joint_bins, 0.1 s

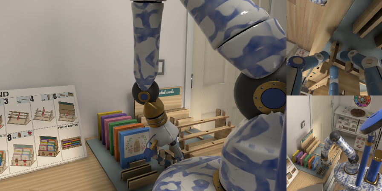R joints -29 31 -17 139 -40 22 52, 352 -35 60, 0 -41 -91, 100 0 0, 26, tips 0 -21 147, 18 11 147, -18 10 146. Torso joints 586. Base. Camera -114 326 382, 86 -47 -19, -48 -88 -1

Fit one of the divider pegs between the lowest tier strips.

128 128 128 128 128 128 128 39 128 131 128 125 126 128 130 127 128 128 128 128 128
